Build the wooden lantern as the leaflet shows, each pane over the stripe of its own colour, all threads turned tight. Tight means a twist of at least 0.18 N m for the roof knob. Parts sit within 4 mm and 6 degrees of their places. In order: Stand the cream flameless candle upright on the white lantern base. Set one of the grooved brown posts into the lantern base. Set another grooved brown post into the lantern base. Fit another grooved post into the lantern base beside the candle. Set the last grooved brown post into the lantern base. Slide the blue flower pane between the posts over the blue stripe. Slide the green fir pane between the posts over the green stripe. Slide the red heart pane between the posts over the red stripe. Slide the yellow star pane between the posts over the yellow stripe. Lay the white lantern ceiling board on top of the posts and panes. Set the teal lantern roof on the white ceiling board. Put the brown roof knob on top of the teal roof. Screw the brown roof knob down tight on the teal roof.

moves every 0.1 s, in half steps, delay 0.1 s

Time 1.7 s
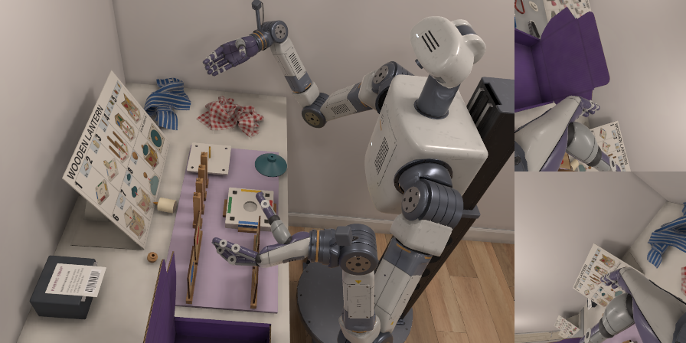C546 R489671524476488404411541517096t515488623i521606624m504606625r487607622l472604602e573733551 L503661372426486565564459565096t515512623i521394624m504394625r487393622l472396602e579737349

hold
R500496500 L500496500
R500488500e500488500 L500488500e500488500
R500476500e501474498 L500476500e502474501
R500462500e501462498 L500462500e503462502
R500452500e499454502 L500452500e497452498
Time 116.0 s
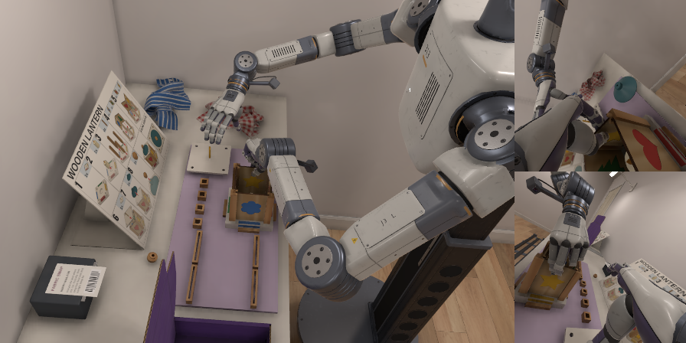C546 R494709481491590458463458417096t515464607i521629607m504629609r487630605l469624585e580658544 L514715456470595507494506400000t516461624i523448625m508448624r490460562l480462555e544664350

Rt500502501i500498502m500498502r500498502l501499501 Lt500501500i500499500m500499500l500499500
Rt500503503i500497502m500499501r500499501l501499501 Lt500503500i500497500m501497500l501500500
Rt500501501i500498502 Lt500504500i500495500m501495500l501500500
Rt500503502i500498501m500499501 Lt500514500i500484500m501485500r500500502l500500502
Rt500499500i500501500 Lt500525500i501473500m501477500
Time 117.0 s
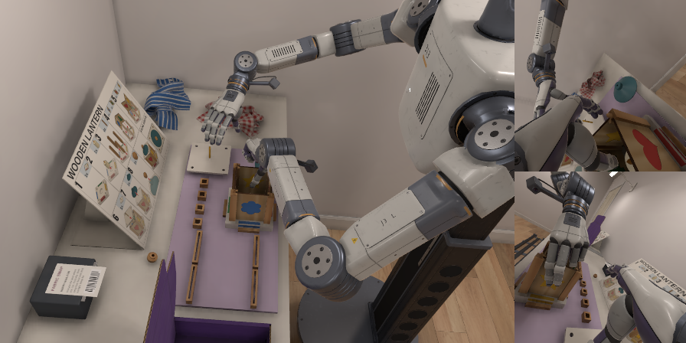C546 R494709481491590458463458417096t515467610i521626611m504626612r487627608l470622587e580658544 L514714456470595507494506400079t515501624i524407625m508407625r490460565l479462558e544664350

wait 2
Ll500500501
R496504502503510500500
R494510505507522497500 L500498500
R489522509513540495500e517480522 L500484500
R481530513519554491500e510468527 L500466500
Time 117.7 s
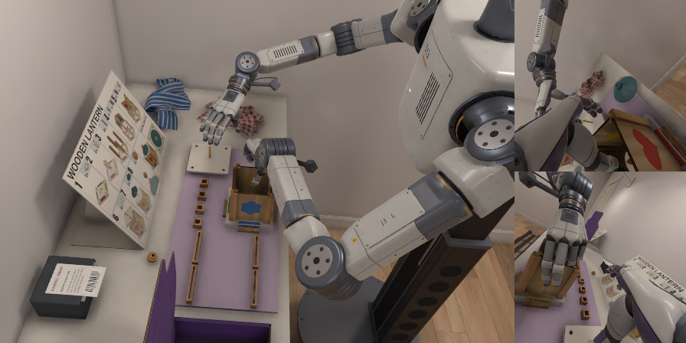C546 R494710482489591461457460419096t515467610i521626611m504626612r487627608l470622587e581658545 L514714456470595507494506400082t515502624i524405625m507405625r490460566l479461559e544664350

R481528513516556492500e500464524 L500458497501498498500
R483522510512548494500e493472517 L499462494
R485518507510540493500 L499464494500496497500
R485518507510538493500e503516490 L500466493500496497500
R483524507510546490500e521562463 L499472470505482489500
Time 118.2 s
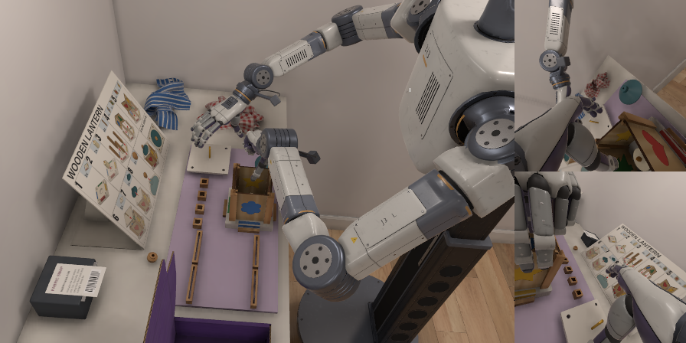C546 R489717485484596479424474440096t515467610i521626611m504626612r487627608l470622587e581651550 L514705456471595507495506400082t515502624i524405625m507405625r490460566l479461560e542661348

R479532512511556488500e530594438 L499480440511464481500
R476536517513562485500e519594425 L500492414516450474500
R472546519511568481500 L500500397524440470500
R472556519510566480500 L500510382530432468500
R480562515506550485500 L500518377535430471500
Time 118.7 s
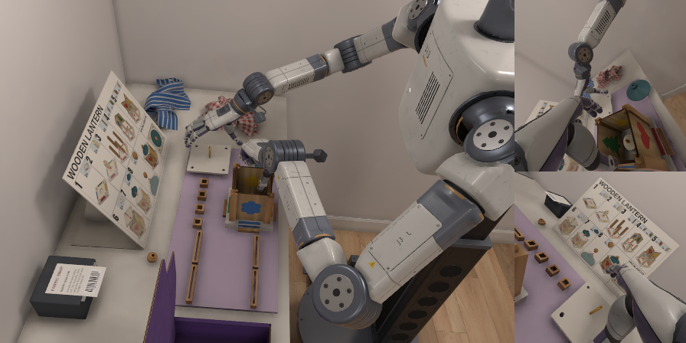C546 R484725489489599494403488480096t515467610i521626611m504626612r487627608l470622587e585669536 L515701440485598511530515406082t515502624i524405625m507405625r490460566l479461560e552663333

R490558510505530489500 L502520376538430478500
R498550506 L506520381539432483500
R500536503503504500500 L508518395537440490500
R502522501 L505516420528452495500
R500508500500500500500 L502512450518470498500
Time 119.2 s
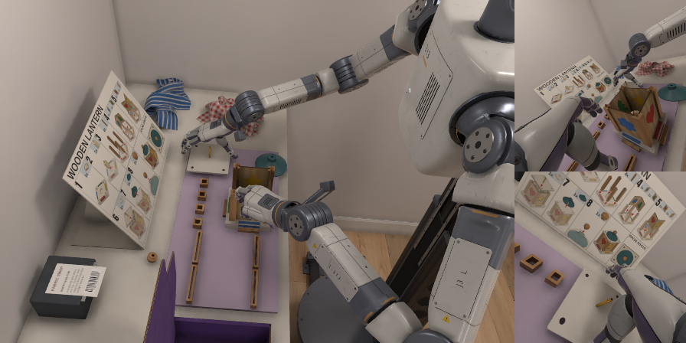C546 R481738491496600499400496505096t515467610i521626611m504626612r487627608l470622587e582677524 L516705411489592537579530447082t515502624i524405625m507405625r490460566l479461560e585666311

L499508477508484499500
hold
L499500502
L500500500
Rt500501501i500495503m500497502r500497502l500499501
